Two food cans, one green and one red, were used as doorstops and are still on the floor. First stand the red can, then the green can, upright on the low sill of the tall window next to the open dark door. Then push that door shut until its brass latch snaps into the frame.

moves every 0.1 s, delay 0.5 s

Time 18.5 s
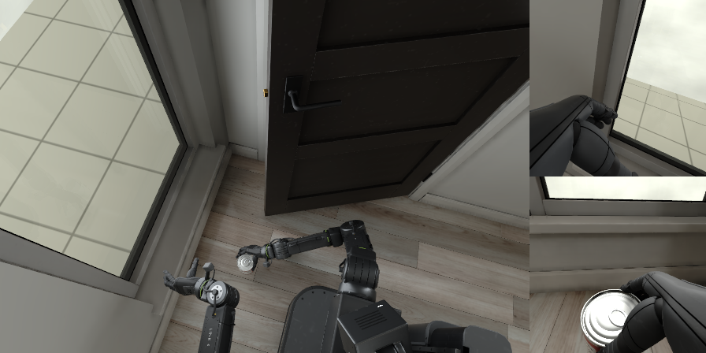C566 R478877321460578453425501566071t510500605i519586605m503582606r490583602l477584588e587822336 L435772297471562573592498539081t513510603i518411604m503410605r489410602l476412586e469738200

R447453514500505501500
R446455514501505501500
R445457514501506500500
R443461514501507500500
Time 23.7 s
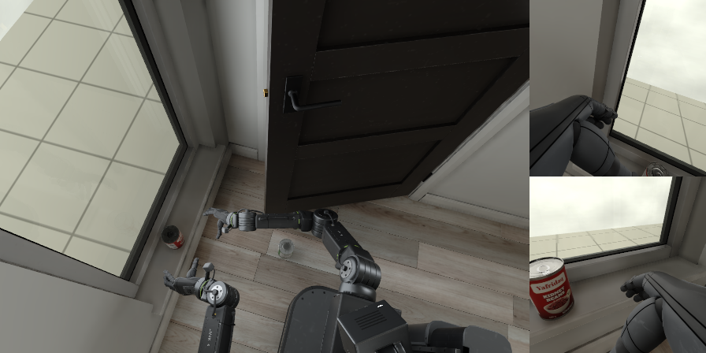C566 R449843352445577468451501587081t513483600i517595601m504595602r490596599l477590584e557815344 L435772297471562573592498539081t513510603i518411604m503410605r489410602l476412586e469738200

R566532502
R566531502500501501500
R566531501e552491481
R567530502500501501500
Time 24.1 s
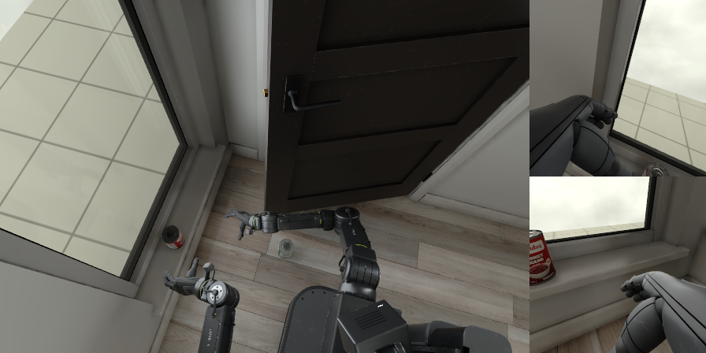C566 R470854353444576468451501587081t513483600i517595601m504596602r490596599l477590584e579814346 L435772297471562573592498539081t513510603i518411604m503410605r489410602l476412586e469738200

R567529501500501501500
R567529501500502501500
R567528500
R567528500500502500500
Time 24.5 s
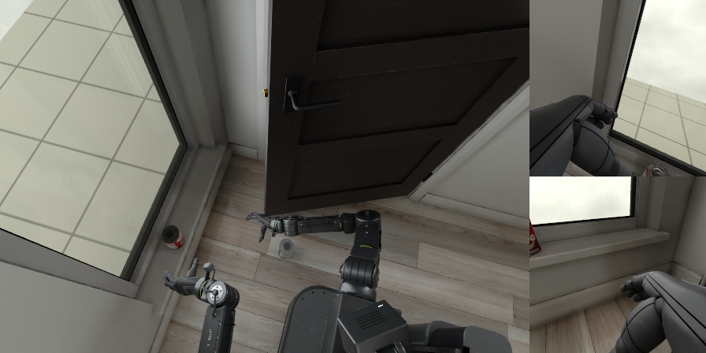C566 R491864353443575468452501588081t513483600i517595601m504596602r490596599l477590584e598812342 L435772297471562573592498539081t513510603i518411604m503410605r489410602l476412586e469738200

R563527499500502500500
R556526498500502500500
R542523497500502500500
R528521496500502500500
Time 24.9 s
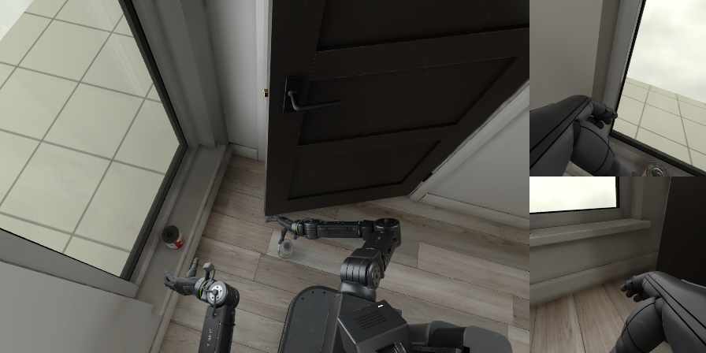C566 R513874353441575469453500588081t513483600i517595601m504596602r490596599l477590584e614809333 L435772297471562573592498539081t513510603i518411604m503410605r489410602l476412586e469739200

R516515496
hold
R503503499
hold
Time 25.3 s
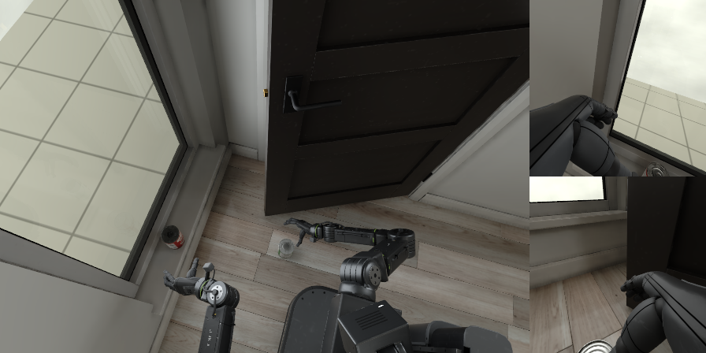C566 R533883353441574470455500589081t513483600i517595601m504596602r490596599l477590584e624807323 L435772297471562573592498539081t513510603i518411604m503410605r489410602l476412586e469739200

hold
hold
hold
hold
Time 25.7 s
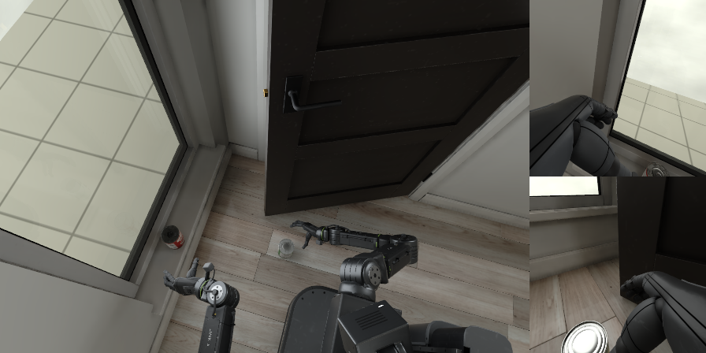C566 R539888352440574470456500590081t513483600i517595601m504596602r490596599l477590584e626808318 L435772297471562573592498539081t513510603i518411604m503410605r489410602l476412586e469739200

hold
R499499501
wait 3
R496508496
R491517493
R486527489
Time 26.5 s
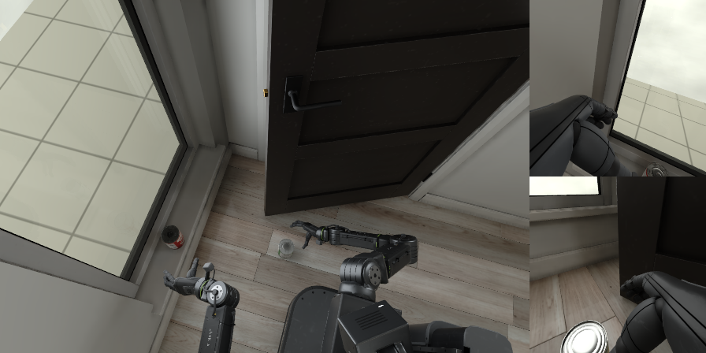C566 R539888352440575470456500590081t513483600i517595601m504596602r490596599l477590584e626808318 L435772297471562573592498539081t513510603i518411604m503410605r489410602l476412586e469739200

R484532488
R482535487
R482535488t500503502i500496502m500497502r500497502l499498502
R483532489t500505503i500494503m500494503r500494503
R485528490t500505503
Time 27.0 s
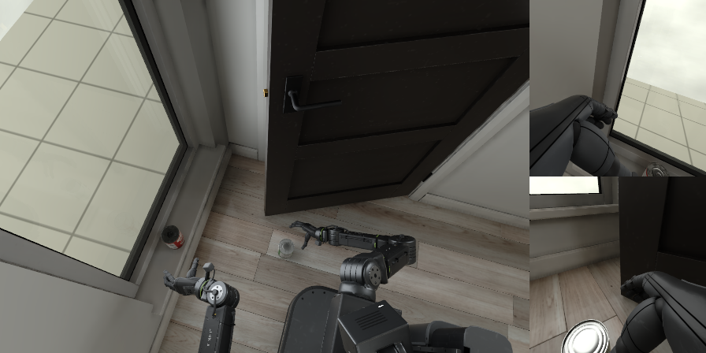C566 R538891351440575470456500590081t513483600i517595601m504596602r490596599l477590584e624810318 L435772297471562573592498539081t513510603i518411604m503410605r489410602l476412586e469739200

R488522493t500505502m500498500r500496501
R491517494501500500500t500511503i500495502m500497501
R495510497t500502501i500499501m500499500r500499500
Rt500506501i500499500m500498500
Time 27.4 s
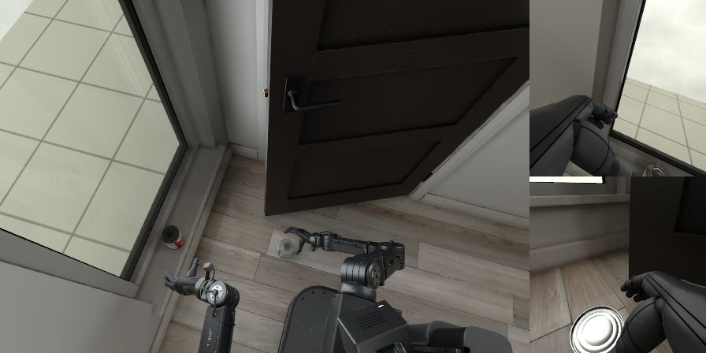C566 R532902347440574470456500590081t513483600i517595601m504595603r490596599l477589585e616820314 L435772297471562573592498539081t513510603i518411604m503410605r489410602l476412586e469739200

Rt500498499
Rt500503501i500499500m500497500r500496500
Rm500494500r500494500l500498501
Rr500494500
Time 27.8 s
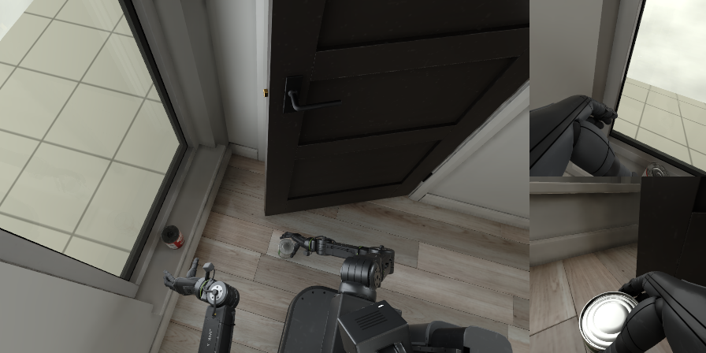C566 R527910345440574470456500590081t513491603i517589604m504590605r490589602l476587586e609826311 L435772297471562573592498539081t513510603i518411604m503410605r489410602l476412586e469739200

Rt501500500m500494500r500494500
Rm500494500r500494500
Rt500501500m500494500r500494500
Rm500495500r500494500l500504498
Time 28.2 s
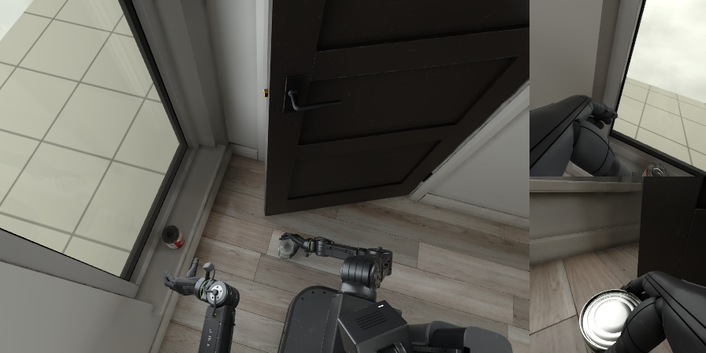C566 R527911345440574471456499590081t512490603i518588605m504588605r490588602l476587586e608827311 L435772297471562573592498539081t513510603i518411604m503410605r489410602l476412586e469739200

Rm500495500r500494500
Rm500498500r500494500
Rt500525504i500492502m500496500r500502500l500499500
Rt501544501i500482503m500491499l500498501
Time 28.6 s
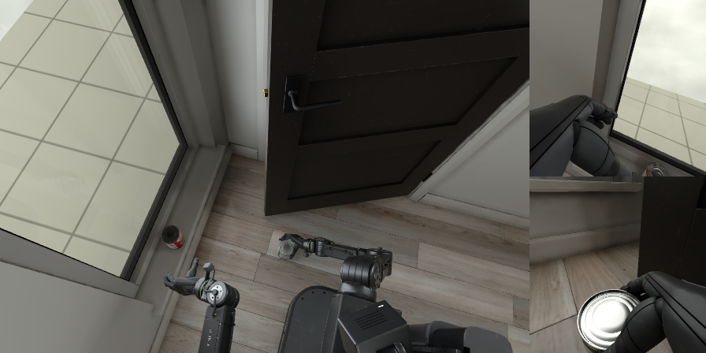C566 R527912344440575471456500590081t513487602i518587605m504580605r490580602l476585587e608827310 L435772297471562573592498539081t513510603i518411604m503410605r489410602l476412586e469739200

Rt502557494i499474502m500486498
Rt502553494i499474502m500484498l500501499
hold
Rt503551494i499476502
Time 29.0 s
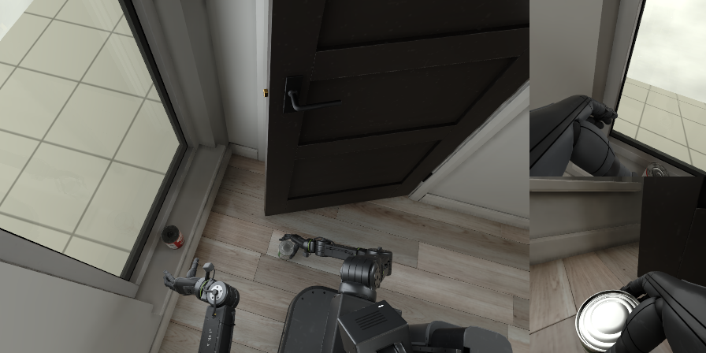C566 R527912344440575471456500590081t514488602i517586605m504576605r490573602l476589585e608827310 L435772297471562573592498539081t513510603i518411604m503410605r489410602l476412586e469739200

hold
hold
R496488501i499475502
R490474503
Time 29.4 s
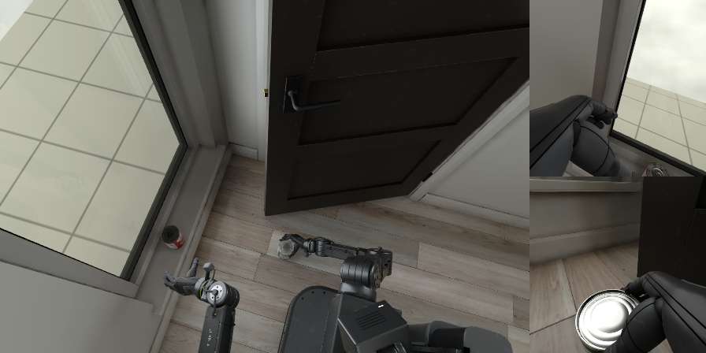C566 R527911345440575471456500590072t513495604i518583606m504576605r490576602l476587586e608827311 L435772297471562573592498539081t513510603i518411604m503410605r489410602l476412586e469739200

R478459507
R467451510
R458448512
R453449513499501501500t507551494e489490533
R451450514
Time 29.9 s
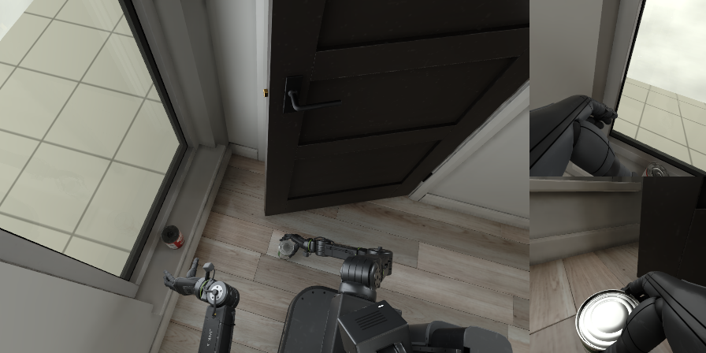C566 R527911345440575471456500590072t512495604i517583606m504576605r490576602l476589585e609826311 L435772297471562573592498539081t513510603i518411604m503410605r489410602l476412586e469739200

R450452514
R449453514
R448454514
R447455514500501501500
